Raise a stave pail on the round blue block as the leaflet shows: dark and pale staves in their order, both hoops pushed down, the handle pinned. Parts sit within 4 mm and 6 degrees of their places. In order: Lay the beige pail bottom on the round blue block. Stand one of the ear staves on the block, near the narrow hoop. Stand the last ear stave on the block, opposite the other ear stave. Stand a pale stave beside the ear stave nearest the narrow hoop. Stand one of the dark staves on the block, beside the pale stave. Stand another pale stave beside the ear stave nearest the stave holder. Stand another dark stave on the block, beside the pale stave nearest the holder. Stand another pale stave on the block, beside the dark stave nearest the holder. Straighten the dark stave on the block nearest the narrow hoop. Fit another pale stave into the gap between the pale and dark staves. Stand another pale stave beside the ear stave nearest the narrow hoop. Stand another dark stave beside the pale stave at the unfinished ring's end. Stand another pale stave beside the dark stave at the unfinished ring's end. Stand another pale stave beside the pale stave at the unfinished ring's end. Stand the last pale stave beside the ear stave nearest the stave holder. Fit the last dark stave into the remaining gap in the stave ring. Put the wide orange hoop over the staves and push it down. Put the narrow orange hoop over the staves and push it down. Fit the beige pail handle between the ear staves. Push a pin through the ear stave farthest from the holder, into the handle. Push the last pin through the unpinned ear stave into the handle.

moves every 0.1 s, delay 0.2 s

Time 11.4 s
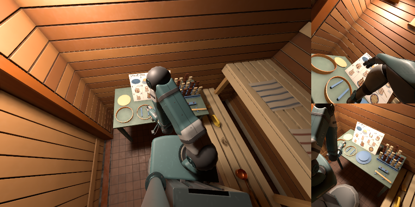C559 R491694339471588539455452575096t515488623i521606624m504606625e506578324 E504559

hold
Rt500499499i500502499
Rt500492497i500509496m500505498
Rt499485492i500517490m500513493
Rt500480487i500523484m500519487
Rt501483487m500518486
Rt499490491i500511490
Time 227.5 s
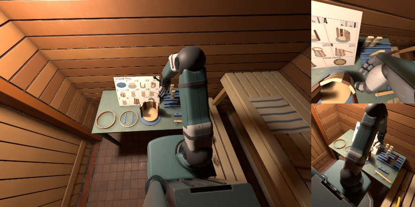C558 R514683384455581463558558557029t515525624i524569625m507570625e532557327 E496558

R544500501493545499500
R543501502493545498500
R542501502494544498500
R541500502494543497500
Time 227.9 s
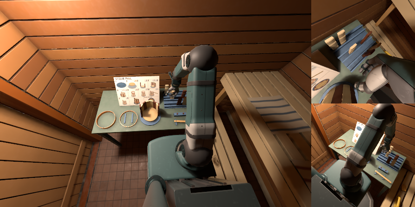C558 R533683386440580493580560501029t515525624i524569625m507570625e542557328 E496558

R540499502493543496500
R539500502492543496500
R539500503492543495500
R538499504493542494500
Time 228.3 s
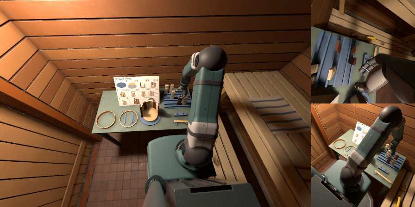C558 R552683388449583523564554446029t515525624i524569625m507570625e550558329 E496558

R536501504493540494500
R531508504493534494500
R524516503494527495500
R514519502497516497500
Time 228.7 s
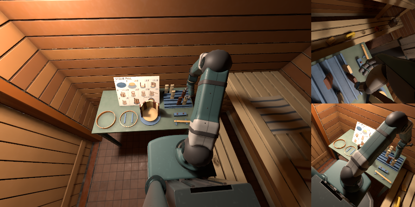C558 R572685391479591536518540410029t515525624i524569625m507570625e560565333 E496558

R505517501499506499500
R500510501
hold
hold
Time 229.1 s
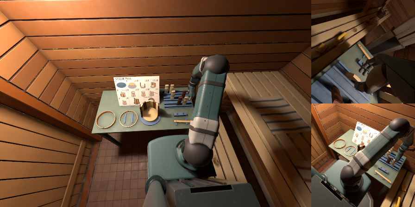C558 R576691391487592536506537407029t515525624i524569625m507570625e562570336 E496558

hold
R499509499
R499519499
R499523500
R500521500
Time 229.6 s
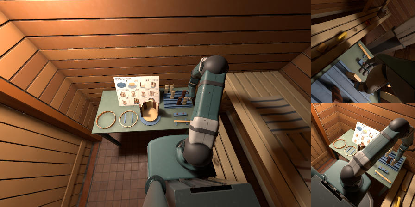C558 R576694391487592536506537407029t515525624i524569625m507570625e562574338 E496558

R500513500
hold
hold
Rt500504500i500495500m500496500
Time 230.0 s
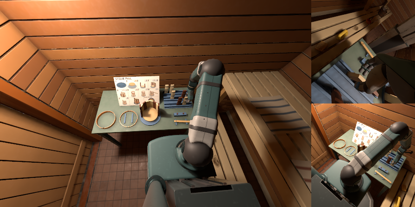C558 R576702391487592536506537407029t515525624i524569625m507570625e563578340 E496558

hold
Rt500504500i500495500m500496500
Rt500503500i500494500m500495500
Rt500503500i500495500
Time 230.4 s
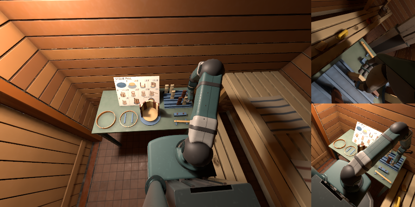C558 R576702391487592536506537407023t515528624i524565625m507566625e563577340 E496558

Rt500503500i500494500m500495500
Rt500503500i500494500m500495500
Rt500503500i500494500m500495500
Rt500499500i499499499m500495500
